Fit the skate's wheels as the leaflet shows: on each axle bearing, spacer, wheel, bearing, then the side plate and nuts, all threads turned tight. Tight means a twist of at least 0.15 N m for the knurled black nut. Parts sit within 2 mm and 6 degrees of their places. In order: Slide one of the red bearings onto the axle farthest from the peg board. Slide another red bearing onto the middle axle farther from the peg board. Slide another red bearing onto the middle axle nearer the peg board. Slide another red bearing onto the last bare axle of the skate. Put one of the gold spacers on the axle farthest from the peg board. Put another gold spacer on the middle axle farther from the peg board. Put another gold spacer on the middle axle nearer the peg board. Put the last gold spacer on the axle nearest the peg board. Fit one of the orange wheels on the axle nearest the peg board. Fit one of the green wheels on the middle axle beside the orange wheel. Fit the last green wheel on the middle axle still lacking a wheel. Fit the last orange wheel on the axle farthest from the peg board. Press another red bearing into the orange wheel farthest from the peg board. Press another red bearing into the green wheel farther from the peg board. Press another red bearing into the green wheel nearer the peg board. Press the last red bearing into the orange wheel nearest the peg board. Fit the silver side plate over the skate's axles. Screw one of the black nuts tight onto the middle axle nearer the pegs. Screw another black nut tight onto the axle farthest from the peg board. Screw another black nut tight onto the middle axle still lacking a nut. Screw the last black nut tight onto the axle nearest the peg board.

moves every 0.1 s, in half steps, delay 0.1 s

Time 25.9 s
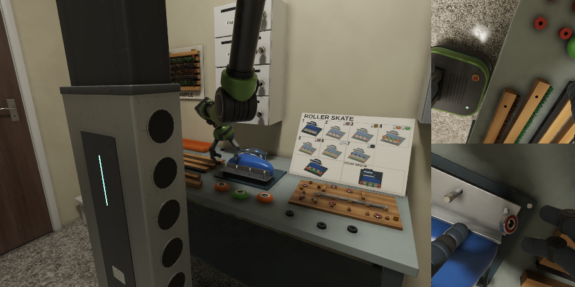C516 R507586496502600499400502510058t500457645i512542647m488524630e513519416 L393567516500600500536500593126t500575645i512426647m488426647e442523434

Rt500507485i500492485m500496501
Rt500502487i500496487m500497502
Rt500507491i500493492m500497501
Rt500509497i500491497m500498500
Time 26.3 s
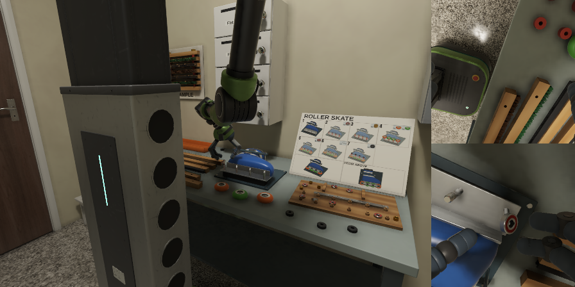C516 R507586496502600499400502510038t500469630i512530632m488518631e513519416 L393567516500600500536500593126t500575645i512426647m488426647e442523434

Rt500511499i500489499
Rt500508497i500494498m500495498
Rt500515491i500488494m500488494
Rt500504500i500496500m500501500
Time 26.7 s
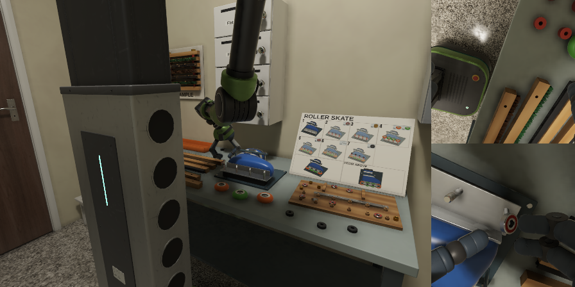C516 R507586496502600499400502510018t500481627i512520629m488513629e513519416 L393567516500600500536500593126t500575645i512426647m488426647e442523434

R500498497500496497500t500499503i500499502m500506502
R496498499496490492500i500503503
R490498499492480485500
R486498501488470477500
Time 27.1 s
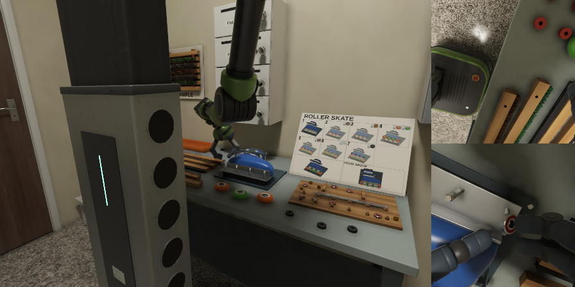C516 R507586496506600497400506505021t500481630i512518631m488518631e512518417 L393567516500600500536500593126t500575645i512426647m488426647e442523434

R485498503485462471500t500499500
R486500501482458466500
R487500500480454465500
R488502498481454463500
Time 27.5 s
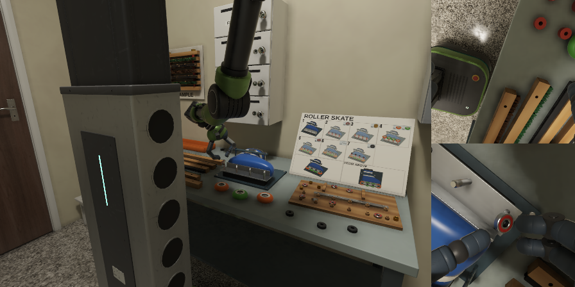C516 R505586497526596491405524480022t500480630i512519631m488519631e507516421 L393567516500600500536500593126t500575645i512426647m488426647e442523434

R490502497481452463500
R490504497481452463500
R490504497480452462500
R490504497481454463500
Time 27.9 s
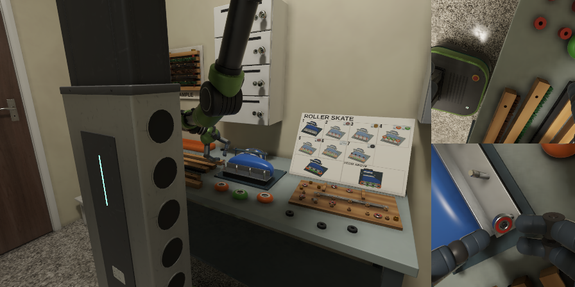C516 R504586497549587491422539451022t500480630i512519631m488519631e501514422 L393567516500600500536500593126t500575645i512426647m488426647e442523434

R491502495481454463500
R492502494482456466500
R492502494483458467500
R492502494486466473500
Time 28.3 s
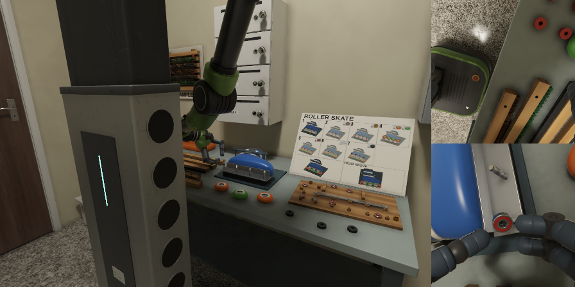C516 R503586496568574497447546429022t500480630i512519631m488519631e498514421 L393567516500600500536500593126t500575645i512426647m488426647e442523434

R494500495490474481500
R497498497493486489500
hold
hold
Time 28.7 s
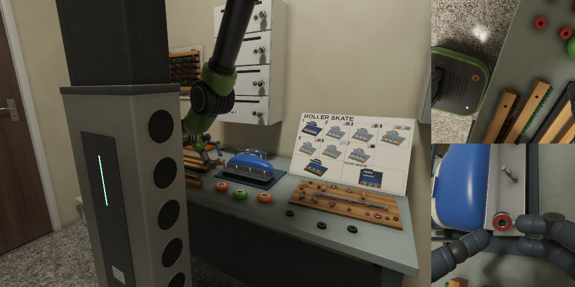C516 R502586496574567502460547421022t500480630i512519631m488519631e497514420 L393567516500600500536500593126t500575645i512426647m488426647e442523434

hold
R507504498
R513510498
R518514497
R518516497
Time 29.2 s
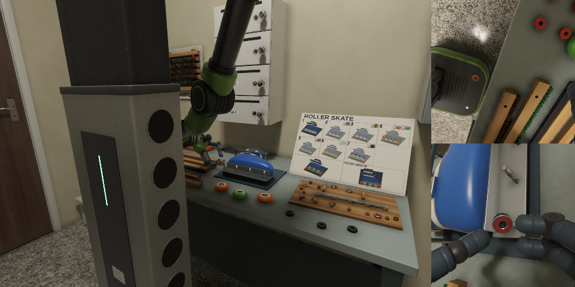C516 R503587496574567502460546421022t500480630i512519631m488519631e497514420 L393567516500600500536500593126t500575645i512426647m488426647e442523434

R517514499
R514510499
R508504499
hold
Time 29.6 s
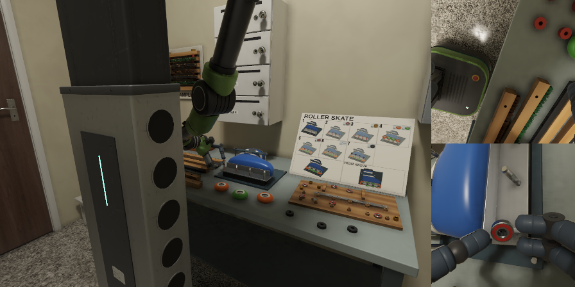C516 R506590496574567502460546421022t500480630i512519631m488519631e498514421 L393567516500600500536500593126t500575645i512426647m488426647e442523434

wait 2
Rt500505500i500495500m500495500
hold
Rt500505500i500495500m500495500
Rt500505500i500495500m500495500
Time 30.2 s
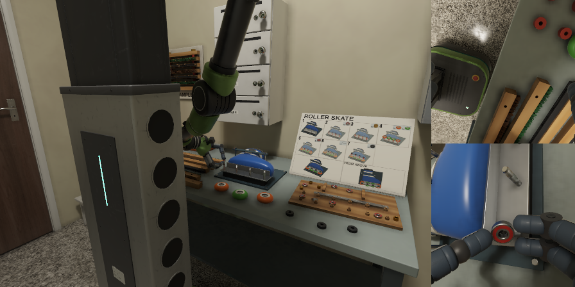C516 R506590496574567502460546421016t500483630i512516631m488516631e498514421 L393567516500600500536500593126t500575645i512426647m488426647e442523434

Rt500500499i500495500m500495500
R501500496i500495500m500498500
Rt500503498i500498498m500498498
Rt500507497i500497497m500497497
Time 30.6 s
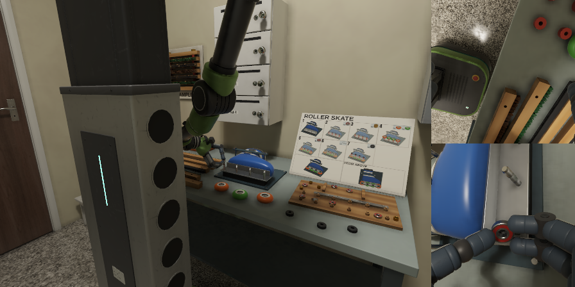C516 R506590496574567502460546421011t500484630i512512631m488513632e498514421 L393567516500600500536500593126t500575645i512426647m488426647e442523434

Rt500509496i500496497m500495497
Rt500507497
Ri500495497
Rt500507496m500494497
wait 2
R500494497
R500488497502500501500
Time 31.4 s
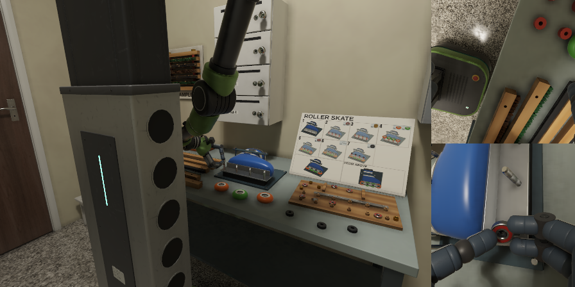C516 R506590496574567502460547421009t500486629i512512631m488513631e498514421 L393567516500600500536500593126t500575645i512426647m488426647e442523434

R500480497502504504500
R501474498505508507500
R503474500508518515500
R503478500513526522500
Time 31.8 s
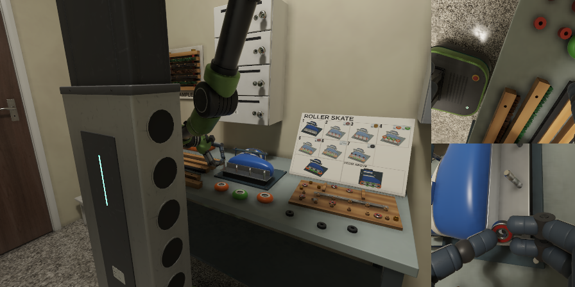C516 R506588496573569501457546422009t500486629i512512630m488513631e499515419 L393567516500600500536500593126t500575645i512426647m488426647e442523434

R504480498517536530500
R506482500521542534500
R506482500521546537500
R506484500523546538500
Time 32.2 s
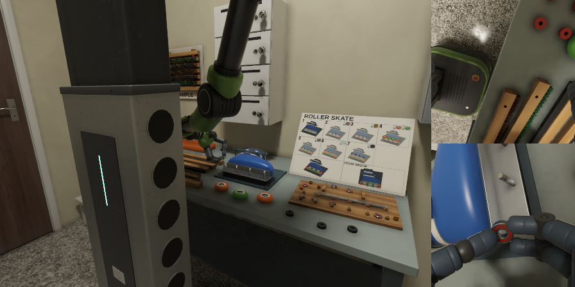C516 R506584496559581495434544439009t500486629i512512630m488513631e503516418 L393567516500600500536500593126t500575645i512426647m488426647e442523434

R504486498523546538500
R505488497523546538500
R505490497520546538500
R505492497520546538500
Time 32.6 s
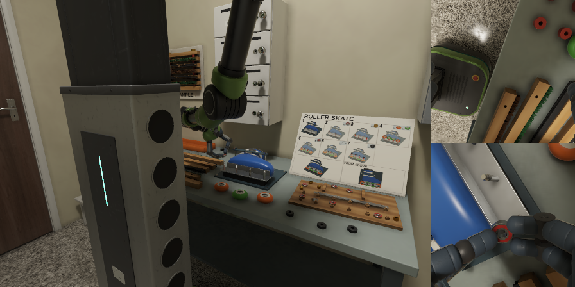C516 R506582496540591493414535462009t500486629i512512630m488513631e506517418 L393567516500600500536500593126t500575645i512426647m488426647e442523434

R504494498521546537500
R503496497520544535500
R503498497517536530500
R503496497512528523500
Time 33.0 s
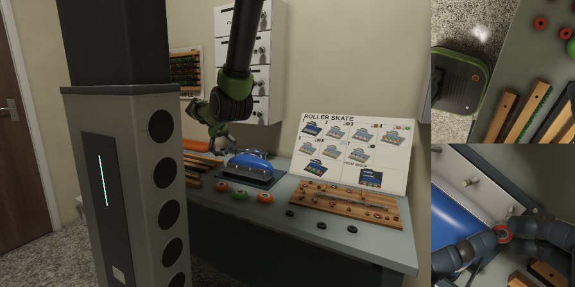C516 R507582496515599498401515494009t500486629i512512630m488513631e511519415 L393567516500600500536500593126t500575645i512426647m488426647e442523434

R503496497508516512500
R501498496503508505500
R500500497
hold
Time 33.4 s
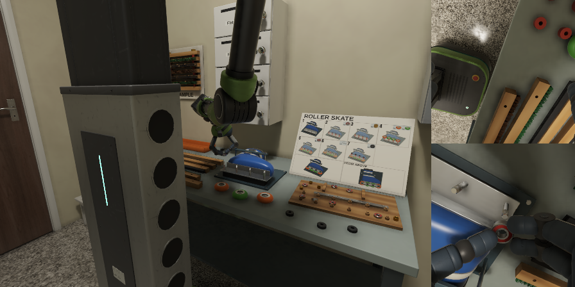C516 R507581496507600501400507504009t500486629i512512630m488513631e512519414 L393567516500600500536500593126t500575645i512426647m488426647e442523434

hold
R501510498
R501520498497500500500
R500530497496500499500
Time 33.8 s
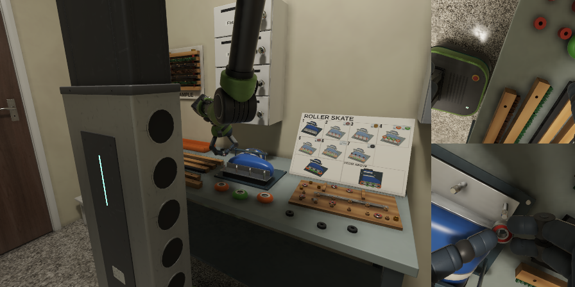C516 R506582496507600501400507504009t500486629i512512630m488513631e512519415 L393567516500600500536500593126t500575645i512426647m488426647e442523434

R500530497496500499500
R500526497
R500518500
R501514498
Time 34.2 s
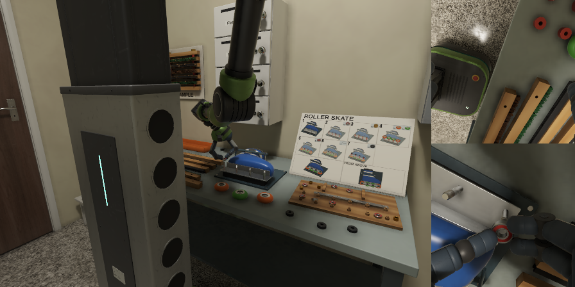C516 R507587496507600499400507504009t500486629i512512630m488513631e511518417 L393567516500600500536500593126t500575645i512426647m488426647e442523434

R501510498
R500508497
hold
Ri500496498
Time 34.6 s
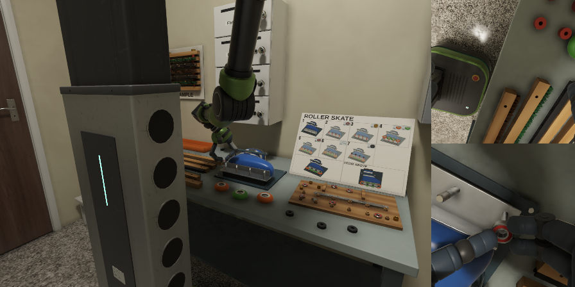C516 R507589496507600499400507504009t500486629i512512630m488513631e511518417 L393567515500600500536500593126t500575645i512426647m488426647e442523434

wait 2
R500500497t500504498i500498499m500497498
Rt500501500i500499500m500499500
R500496497t500498500i500502500m500502500
R501490498t500497500i500503500m500503500
R504476498500500506500t500497500m500504500
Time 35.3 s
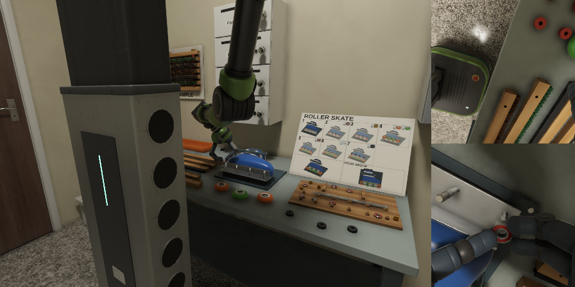C516 R506589496507600499400507504011t500485629i512513630m488514631e511518417 L393567516500600500536500593126t500575645i512426647m488426647e442523434

R508464496502500510500i500503500
R508466496504500511500i500503501m500502500
Rt500499501
hold
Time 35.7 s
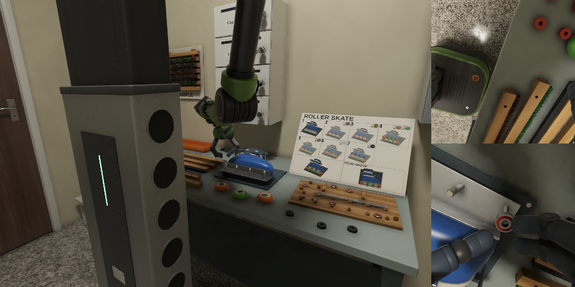C516 R507584496502600500400502504016t500483629i512516630m488517631e513519414 L393567516500600500536500593126t500575645i512426647m488426647e442523434

hold
hold
Rt500506507i500490503m500490503
Rt500511506
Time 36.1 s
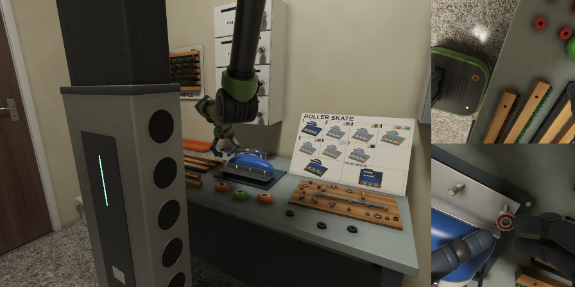C516 R507584496502600500400502504017t500482630i512517631m488517631e513519415 L393567516500600500536500593126t500575645i512426647m488426647e442523434

Rt500511506i500490503m500490503
Rt500511505i500489502m500489502
Rt500505506i500489501m500489501
Rt500499507i500492502m500492502
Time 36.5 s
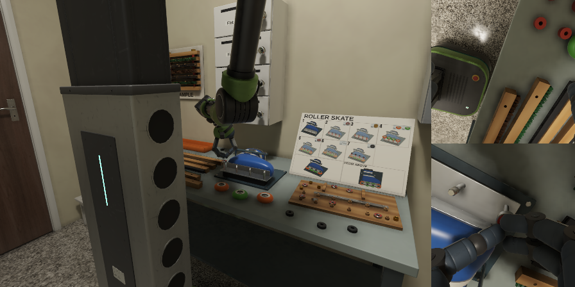C516 R507584496502600500400502504000t500494638i512505635m488505635e513519414 L393567516500600500536500593126t500575645i512426647m488426647e442523434

Rt500496506i500497504m500497504
Ri500501505m500501505
Ri500503505m500503505
Ri500505505m500505505
Ri500505505m500505505
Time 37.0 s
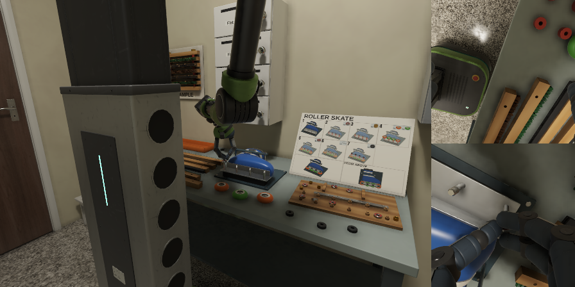C516 R507584496502600500400502504000t500490646i512504643m488504643e513519414 L393567516500600500536500593126t500575645i512426647m488426647e442523434

hold
Ri500502502
R500500497
R500504497
R500508497
R500512497
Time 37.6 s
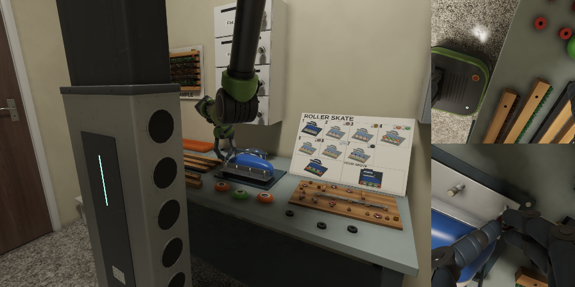C516 R507584496502600500400502504000t500490646i512508646m488508646e513519414 L393567516500600500536500593126t500575645i512426647m488426647e442523434

R501514498
R503518497i500502501m500501501
R503520497t500501500i500503502m500502502
Rm500503502
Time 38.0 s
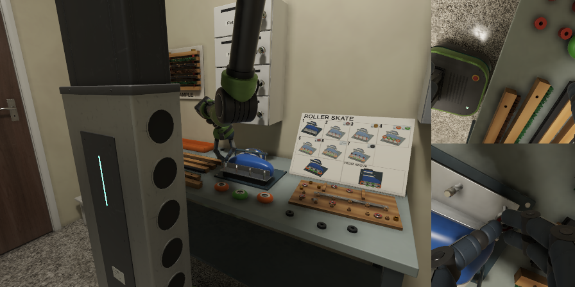C516 R507585496502600500400502504000t500490646i512507646m488507646e513519415 L393567515500600500536500593126t500575645i512426647m488426647e442523434

Rt500502499i500504503m500504502
Ri500505504m500505502
hold
hold
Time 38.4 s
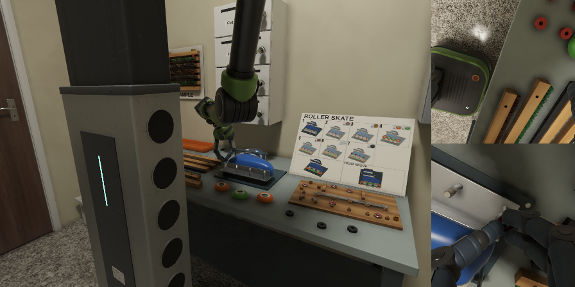C516 R507585496502600500400502504000t500492645i512508647m488508647e513519415 L393567515500600500536500593126t500575645i512426647m488426647e442523434

R504516498499500507500t500499501i500500499m500499500
R507516498500500516500t500498502i500501499
R510516498501500524500t500497502i500501498
R508514496502500525500t500497502
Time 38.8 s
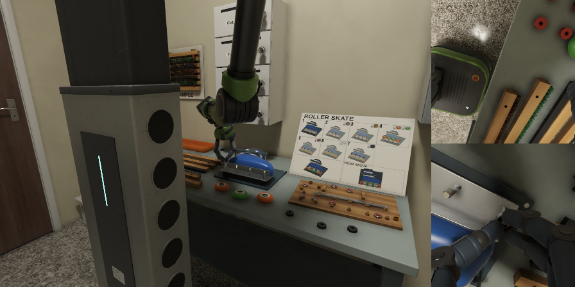C516 R507586496497600500400497504000t500491645i512508646m488508646e514519415 L393567515500600500536500593126t500575645i512426647m488426647e442523434

R505514497500500518500i500502501
R503512497i500502503m500501501
hold
R501512496500500500500t500500499i500500502
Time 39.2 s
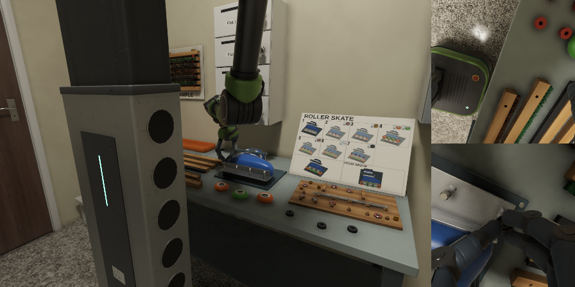C516 R508586496487599501401487504000t500490646i512507645m488507646e516520413 L393567515500600500536500593126t500575645i512426647m488426647e442523434

Rt500501499i500501503
Rt500502498i500503503m500503501
R503518497500500497500i500504504
R500524497i500505503m500504502
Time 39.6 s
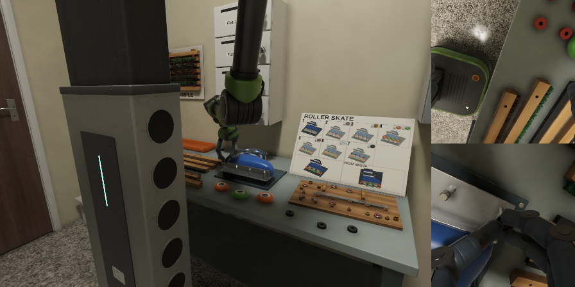C516 R508586496487599501401487504000t500491645i512507647m488507646e516520413 L393567515500600500536500593126t500575645i512426647m488426647e442523434

R500524497i500506503m500504502
R500524497500500497500
hold
Rt500497503i500501499m500499500
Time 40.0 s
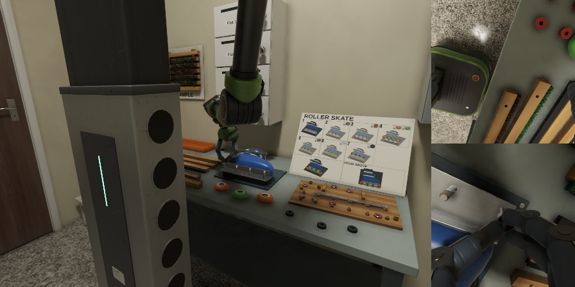C516 R508586496488599501401488504000t500492644i512508647m488508646e516520413 L393567515500600500536500593126t500575645i512426647m488426647e442523434

Rt500496505m500499501
Rt500494505i500501499
R501524496t500494504i500502500
R501530496499500502500i500504502m500502502
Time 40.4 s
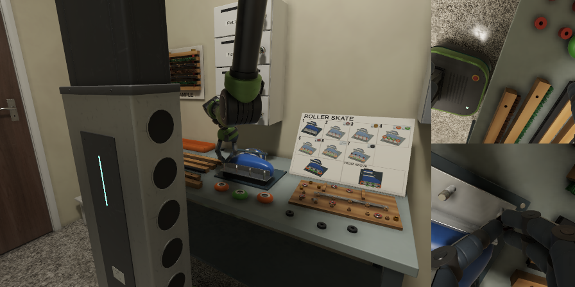C516 R508587497488599501401488504000t500491647i512507645m488507646e516520413 L393567515500600500536500593126t500575645i512426647m488426647e442523434

R501536496500500503500t500494502i500504504m500503503
R501542496
Rt500499497i500502503m500503500
Rt500499496i500505504m500505501
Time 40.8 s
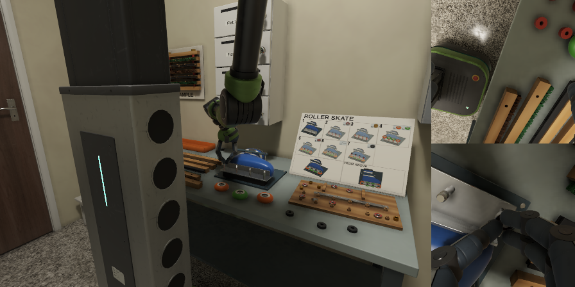C516 R508588497487599502401487504000t500490647i512506645m488505646e516520413 L393567515500600500536499593126t500575645i512426647m488426647e442523434

Rt500501495i500508505m500509502
Ri500510506m500512504
Rt500501500i500511506m500515505
R503520497t500500503i500513506m500514506
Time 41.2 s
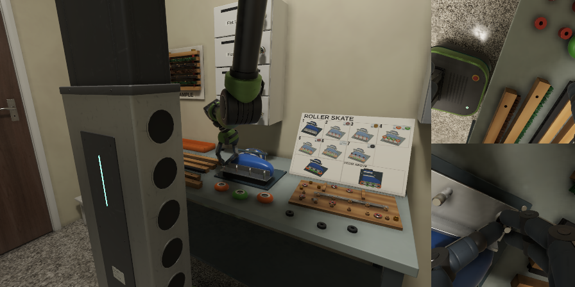C516 R508590497487599501401487504000t500491642i512506646m488509646e516520413 L393567515500600500536500593126t500575645i512426647m488426647e442523434

R501530496
R501540496i500504501m500491497
R501550496t500499503i500506501m500488496
R501556496t500499503i500508502
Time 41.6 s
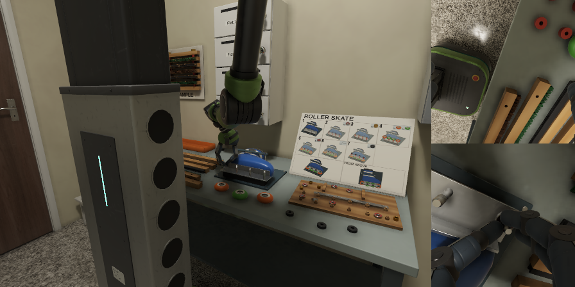C516 R508591497487599501401487504001t500492644i512506644m488513648e516520414 L393567515500600500536499593126t500575645i512426647m488426647e442523434

Rt500498504i500510505m500493497
R497546495499500502500t500496505i500507505m500491497
R497544495t500492506i500502504m500488496
Rt500489506i500498503m500485494
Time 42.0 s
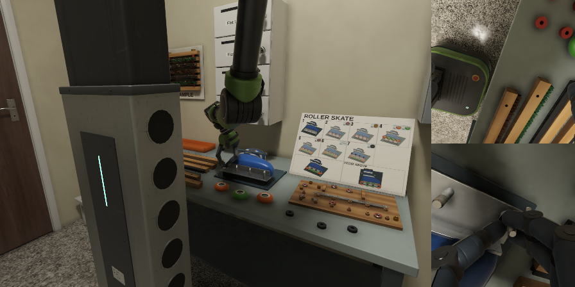C516 R509592497487599502401487504000t500494645i512508644m488512648e516519414 L393567515500600501536499593126t500575645i512426647m488426647e442523434

R502502504500500500500
R502504504
Rt500496498i500503503m500496498
Rt500500494i500506504m500497498
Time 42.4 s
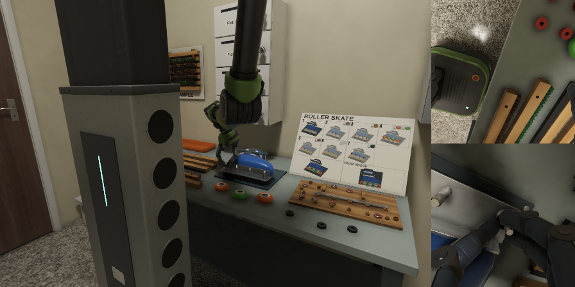C516 R508592497487599501401487503004t500485649i512505645m488508647e516520414 L393568515500600500536500593126t500575645i512426647m488426647e442524434

Rt500500494i500509505
R503506503501500496500t500504496i500511506m500497498
R502504501499502489500t500503500i500513505m500495497
R497504500497502482500t500504502i500514506m500493497
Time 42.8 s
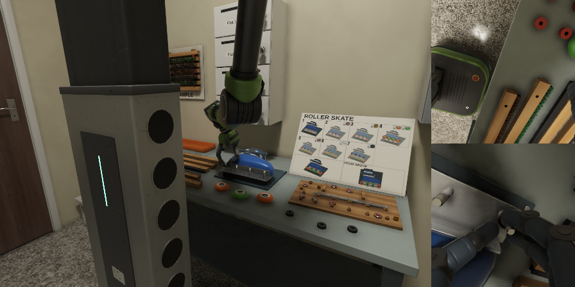C516 R508591497488599501401488503003t500489643i512507647m488510647e516520414 L393567515500600500536500593126t500575645i512426647m488426647e442523434

R496502499498502477500i500514505m500491496
R497504497498500480500i500515505m500489496
R497510497i500515503m500486495
R500516497m500485494
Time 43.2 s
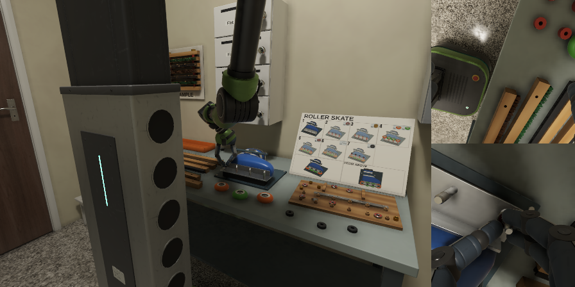C516 R508591497500600500400500504001t500491645i512508647m488510647e513519416 L393567516500600500536500593126t500575645i512426647m488426647e442523434

R503520497m500483494
R504524495m500484494
R504526495
R504530495t500499500i500511505m500489495
